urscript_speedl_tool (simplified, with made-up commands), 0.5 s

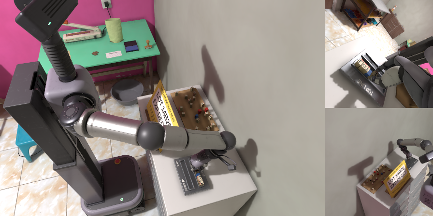R 129 847 372, 0 100 0, -97 0 -23, 4, tips 14 28 104, 13 51 106, 5 38 53, -8 36 47. Base. Camera 899, -1 76 65, 100 2 0

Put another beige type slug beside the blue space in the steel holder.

speedl(in_tool([0.005, -0.001, 0.009, 0.00, 0.00, 0.00]), a=5)
rq_move(255)
set_thumb([0.000, 0.000, 0.000])
set_index([0.000, 0.000, 0.000])
set_middle([0.000, 0.000, 0.000])
set_ring([0.000, 0.000, 0.000])
set_base([0.000, 0.000, 0.000])
